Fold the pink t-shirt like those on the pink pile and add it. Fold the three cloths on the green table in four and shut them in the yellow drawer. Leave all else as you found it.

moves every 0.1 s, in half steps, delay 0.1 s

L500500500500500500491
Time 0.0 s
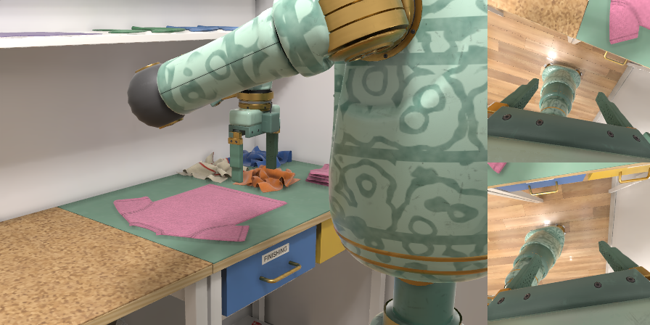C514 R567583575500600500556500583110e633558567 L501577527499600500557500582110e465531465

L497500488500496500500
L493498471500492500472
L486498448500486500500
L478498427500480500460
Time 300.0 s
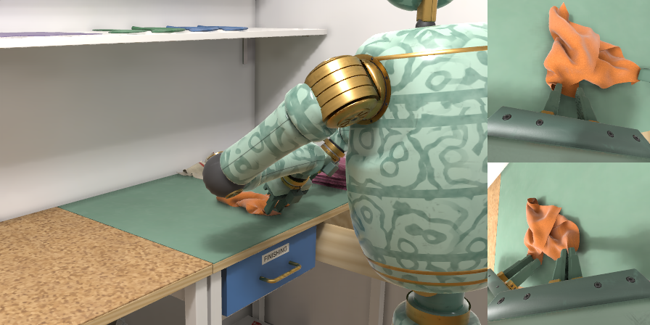C514 R536620649434575499546541579002e644573642 L516627622467579552584500554027e487580538

L501506498
L501506498
hold
L500504500498500500500
hold
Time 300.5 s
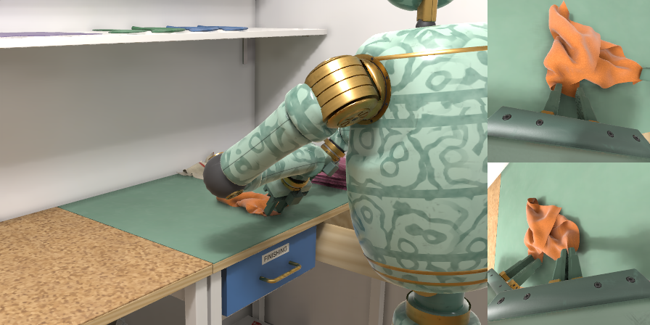C514 R536620649434575499546541579002e644573642 L516628622467579552584500554027e488581538

hold
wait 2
L500504498500500500496
hold
L497506497500500500495
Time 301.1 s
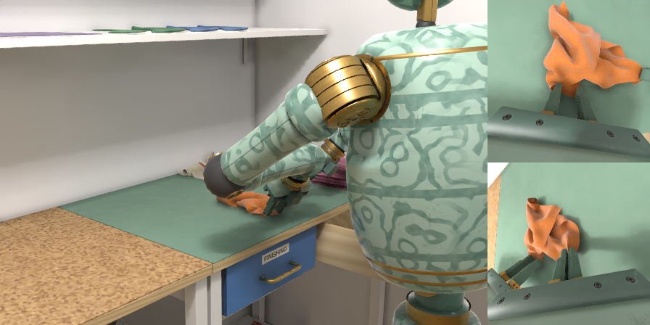C514 R536620649434575499546541579002e644573642 L516628622467579552584500554023e487581538

L495506495
L492504494498500500495
L492506494
L495506495498500500496
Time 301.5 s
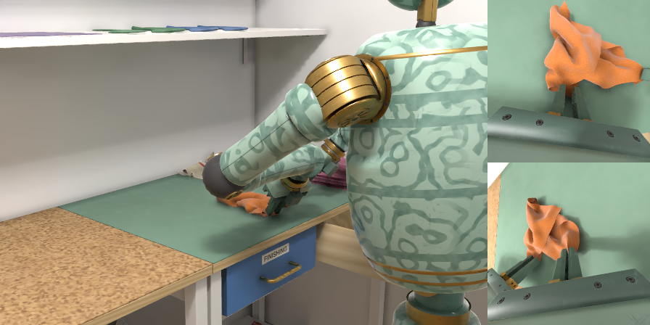C514 R536620649434575499546541579002e644573642 L516628621467578552584500554014e487581537

L495506495
L495506495498500500495
L493506496498500500495
L495506495
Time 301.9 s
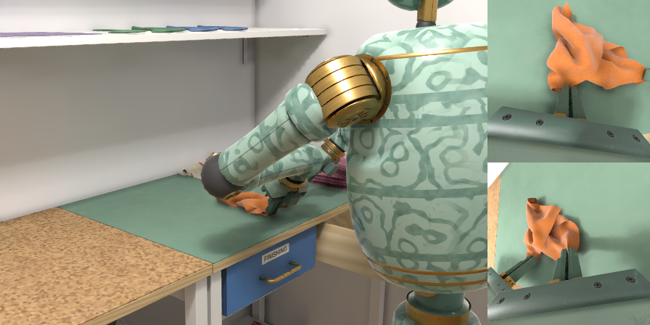C514 R536620649434575499546541579002e644573642 L515628621467578552584500554002e486581537

hold
hold
hold
L499494496500502500500
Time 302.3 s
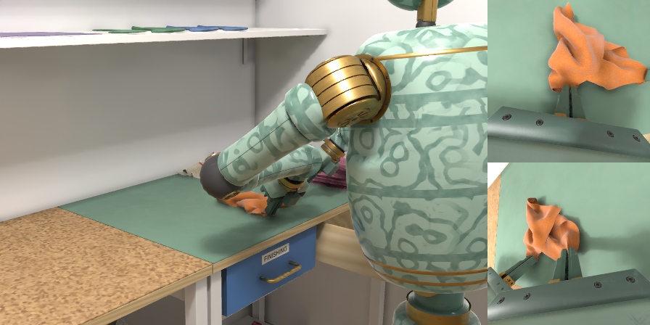C514 R536620649434575499546541579002e644573642 L514628620467578552584500554002e486581536

L499488494498504499500
L497478488498510499500
L496472482498516499500
L492472477498522499500
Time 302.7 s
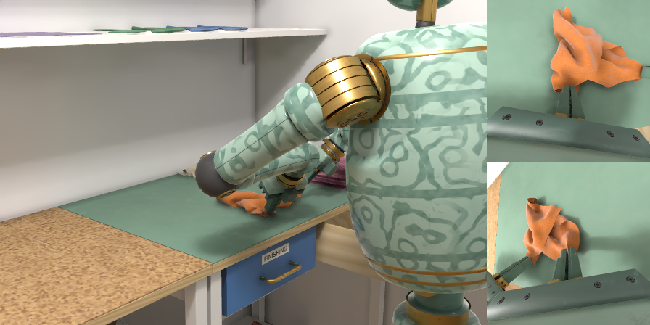C514 R536620649434575499546541579002e643573642 L513624618471579553588500547001e482578534

L488476474496526499500
L486484477496522499500
hold
hold
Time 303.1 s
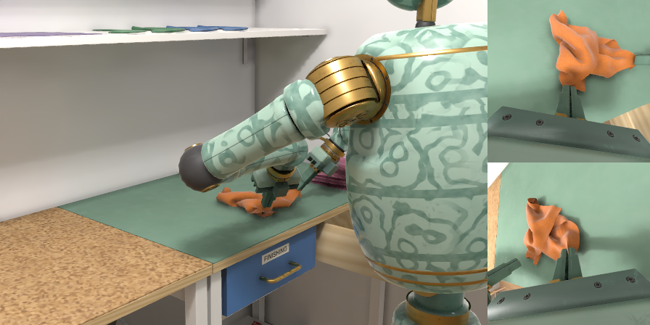C514 R536620649434575499546541579002e644573642 L511621614479581555594500534001e476574528

L502500500
hold
R500496498 L497498497500502500505
R495488497503500497500 L494492491502504501500
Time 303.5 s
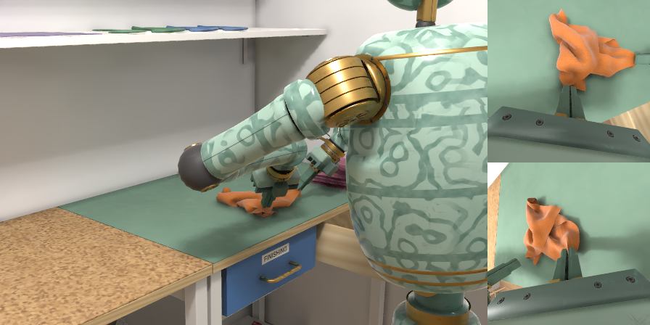C514 R536620649434575499546541579002e644573642 L511621613480581555594500534001e476574528

R489476496506502492500 L488484484506508501508
R484464494512504489500 L479480474508512500500
R482454492514504489500 L474474469511516502512
R482452492514504489500 L474472467513516501500
